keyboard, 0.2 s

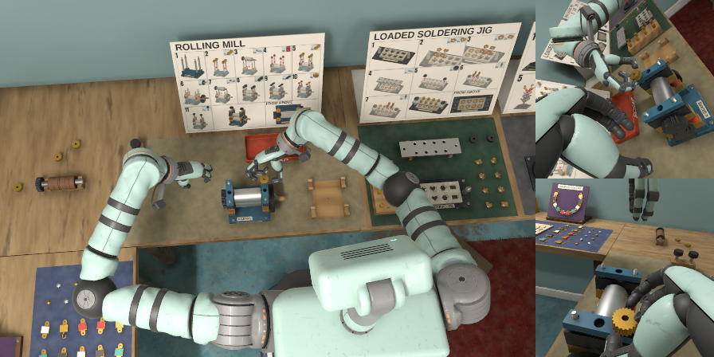R -4 1222 406, -7 76 -64, -99 -1 10, 21, tips 14 16 90, 13 63 92, 5 36 62. L -175 1151 383, 1 100 0, -91 1 -42, 34, tips 13 -16 105, 18 -63 105, 3 -63 106. Base. Camera 1364, 0 95 32, 100 -1 0

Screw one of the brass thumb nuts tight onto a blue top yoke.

R> a1 f1 w2 x7 thumb 1 4 0 index 1 -4 0 middle 0 -1 -1
